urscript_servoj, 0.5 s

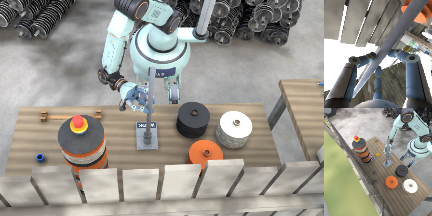R joints 42 35 125 -81 -96 -77, 438 -101 263, 75 66 2, -66 75 0, 37, tips 0 -14 148, 27 17 146, -28 18 147. Torso joints 193. Base. Camera 1224 -177 1335, -59 10 -80, 7 99 7
servoj([0.7317, 0.6036, 2.1886, -1.4117, -1.6787, -1.3401])
rq_move(189)
set_thumb([0.000, -0.014, 0.148])
set_index([0.027, 0.017, 0.146])
set_middle([-0.028, 0.018, 0.147])
set_torso([0.193])
set_base([0.000, 0.000, 0.0000])

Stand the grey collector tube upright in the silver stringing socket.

servoj([0.7278, 0.6394, 2.1800, -1.4131, -1.6733, -1.3629])
rq_move(214)
set_thumb([0.000, 0.005, 0.139])
set_index([0.028, 0.007, 0.146])
set_middle([-0.022, 0.006, 0.144])
